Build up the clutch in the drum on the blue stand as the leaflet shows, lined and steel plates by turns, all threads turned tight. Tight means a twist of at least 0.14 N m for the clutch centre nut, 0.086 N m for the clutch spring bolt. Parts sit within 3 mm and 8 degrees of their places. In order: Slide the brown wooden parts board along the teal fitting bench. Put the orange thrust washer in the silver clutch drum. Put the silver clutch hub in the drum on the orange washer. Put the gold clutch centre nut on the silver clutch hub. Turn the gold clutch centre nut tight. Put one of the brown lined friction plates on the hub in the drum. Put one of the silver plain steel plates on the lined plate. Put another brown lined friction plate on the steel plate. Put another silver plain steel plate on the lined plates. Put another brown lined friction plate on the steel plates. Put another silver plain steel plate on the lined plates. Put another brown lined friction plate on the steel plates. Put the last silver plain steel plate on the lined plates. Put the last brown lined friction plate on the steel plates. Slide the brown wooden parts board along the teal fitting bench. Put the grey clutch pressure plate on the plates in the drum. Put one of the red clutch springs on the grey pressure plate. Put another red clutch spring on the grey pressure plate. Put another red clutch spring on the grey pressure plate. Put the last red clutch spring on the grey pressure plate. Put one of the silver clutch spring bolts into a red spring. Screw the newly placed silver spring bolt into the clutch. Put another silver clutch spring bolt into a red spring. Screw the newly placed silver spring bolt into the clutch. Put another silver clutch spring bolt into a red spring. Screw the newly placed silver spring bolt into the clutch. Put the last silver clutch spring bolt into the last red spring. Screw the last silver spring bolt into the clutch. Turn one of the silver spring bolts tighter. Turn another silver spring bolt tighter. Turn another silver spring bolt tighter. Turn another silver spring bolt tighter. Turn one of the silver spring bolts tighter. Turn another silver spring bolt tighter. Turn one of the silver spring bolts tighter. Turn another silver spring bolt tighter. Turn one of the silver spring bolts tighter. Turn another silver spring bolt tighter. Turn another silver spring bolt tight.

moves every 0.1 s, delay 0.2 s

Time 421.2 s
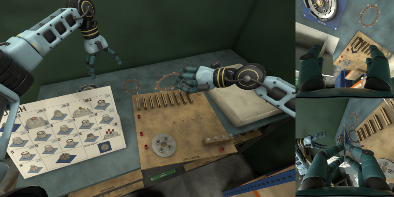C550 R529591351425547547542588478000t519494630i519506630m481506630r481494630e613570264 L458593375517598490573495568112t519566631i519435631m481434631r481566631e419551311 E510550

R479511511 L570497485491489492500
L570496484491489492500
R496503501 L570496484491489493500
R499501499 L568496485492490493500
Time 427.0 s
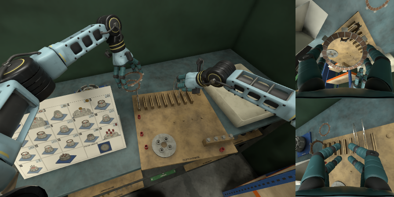C550 R542620373478580556598517513016t519484631i519516631m481516631r481485631e599565279 L473605371523596486550500586100t519558632i519442632m481442632r481558632e424557311 E510550

R504510508503497486500 L435510511504498508500
L436513511505498508500
L438517510505498508500
L440523510505499508500
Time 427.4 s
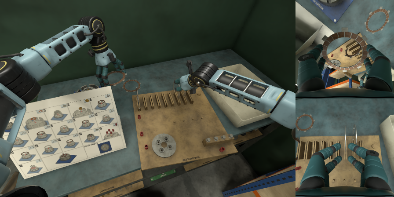C550 R543623377489581558598501517016t519484631i519516631m481516631r481485631e594565283 L455608375516598490549501587100t519558632i519442632m481442632r481558632e416557309 E510550

L441528510504499508500
L444533510504499508500
L447537509504498507500
L451541508504498507500
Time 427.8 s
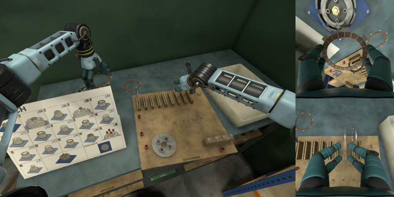C550 R543623377490581558598500517016t519484631i519516631m481516631r481485631e593564284 L436616378509599495548501588100t519558632i519442632m481442632r481558632e412559307 E510550

L454542507504498506500
L462538505504499506500
L471530504
L482519502
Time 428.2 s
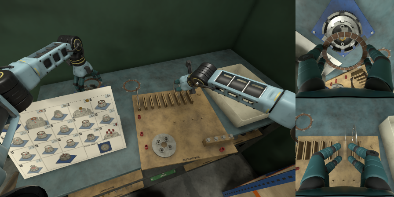C550 R543623377490581558599500517016t519484631i519516631m481516631r481485631e593564284 L421629381503600498546501589100t519558632i519442632m481442632r481558632e412563306 E510550

L492509501502500502500
L498503499
hold
hold
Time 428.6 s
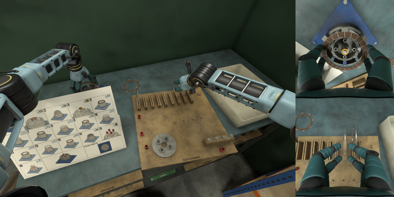C550 R543624377490581558599500517016t519484631i519516631m481516631r481485631e593564284 L417634382500600500546500589100t519558632i519442632m481442632r481558632e413565306 E510550

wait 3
L502498498
L503498498
hold
hold
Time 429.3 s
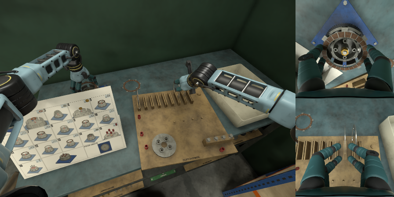C550 R543623377490581558599500517016t519484631i519516631m481516631r481485631e593565284 L417634382500600500546500589100t519558632i519442632m481442632r481558632e413565306 E510550

hold
hold
R501507504 L500506498
R500515509 L500512498499501499500
R499520513 L500512498
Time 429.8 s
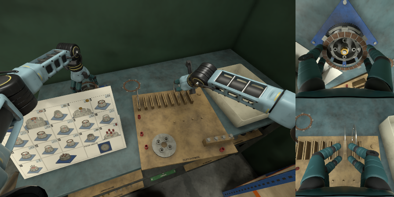C550 R543624377490581558599500517016t519484631i519516631m481516631r481485631e593565284 L417634382500600500546500589100t519558632i519442632m481442632r481558632e413565306 E510550

R498520514
R498519513
R498516510
R498511506 L501499497t499489502i501517503m501518503r501483503
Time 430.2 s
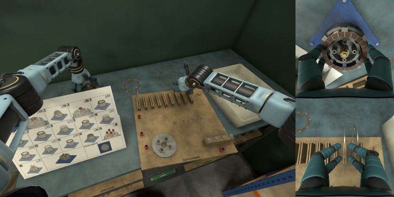C550 R543630382490581558599500517016t519484631i519516631m481516631r481485631e588568286 L417637382501600499546500589100t519558632i519442632m481442632r481558632e416566307 E510550

R499507503
hold
Rt500505500i500495500m500496500r500505500 Lt499492501i501513502m501514502r501487502
R501499498 Lt500497501i500504501m500505501r500496501
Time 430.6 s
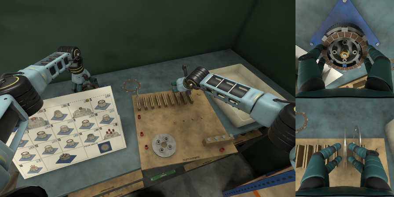C550 R542633384490581558599500517015t519484631i519516631m481516631r481485631e585569287 L417638382501600499546500589100t518558632i519442632m481442632r481558632e416566307 E510550

Rt500505500i500495500m500496500 Lt500501500i500499500m500499500r500501500
Rt500505500i500495500m500496500r500505500 Lt500503500i500497500m500497500r500503500
Rt500505500i500495500m500496500r500505500 Lt500505500i500496500m500495500r500505500
Rt500505500i500495500m500496500 Lt500507500i500495500m500494500r500506500
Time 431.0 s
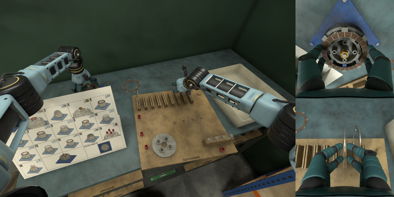C550 R542633384490581558599500517005t519490631i519511631m481512631r481490631e585569287 L417638382501600499546500589104t518560631i519440632m481440631r481560631e416566307 E510550

Rt500505500i500495500m500495500r500505500 Lt500505500
Rt500500499i500499500r500501500
Rt500505497i500492496m500494497r500506497
Rt500514493i500479488m500481490r500520489
Rt500522488i500468479m500471480r500531479
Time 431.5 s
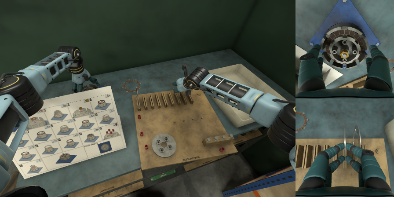C550 R542633384490581558599500517000t519493631i519508632m481508631r481493631e585569287 L417638382501600499546500589112t518566631i519434631m481434631r481566631e416566307 E510550

Rt500523486i500466476m500468477r500533476
Ri500466475
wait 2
R501487499 L502487497
R501475498 L504474497
R500459495500501504500 L510459496500501499500
